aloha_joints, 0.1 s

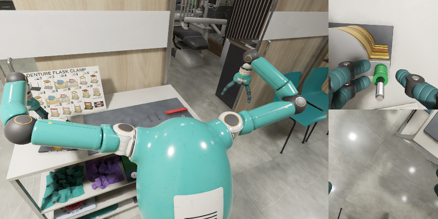R joints 131 118 -70 118 120 -114 -12, 324 -412 262, 0 0 -100, 67 74 0, 126, tips 0 -75 146, 12 74 147, -12 74 147. L joints 101 123 -77 82 -71 93 71, 353 645 163, 0 0 -100, 8 100 0, 31, tips 0 24 145, 12 -24 146, -12 -24 146. Torso joints 386. Base. Camera -429 226 810, 76 -22 -61, -22 -97 8
[1.763, 2.140, -1.352, 1.436, -1.242, 1.628, 1.235, 0.25, 0.000, 0.024, 0.145, 0.012, -0.024, 0.146, -0.012, -0.024, 0.146, 2.291, 2.061, -1.229, 2.057, 2.097, -1.993, -0.217, 1.00, 0.000, -0.075, 0.146, 0.012, 0.074, 0.147, -0.012, 0.074, 0.147, 0.386, 0.000, 0.000, 0.000]

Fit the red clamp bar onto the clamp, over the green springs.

[1.763, 2.140, -1.349, 1.435, -1.242, 1.631, 1.235, 0.25, 0.000, 0.024, 0.145, 0.012, -0.024, 0.146, -0.012, -0.024, 0.146, 2.291, 2.061, -1.229, 2.057, 2.097, -1.993, -0.217, 1.00, 0.000, -0.075, 0.146, 0.012, 0.074, 0.147, -0.012, 0.074, 0.147, 0.386, 0.000, 0.000, 0.000]
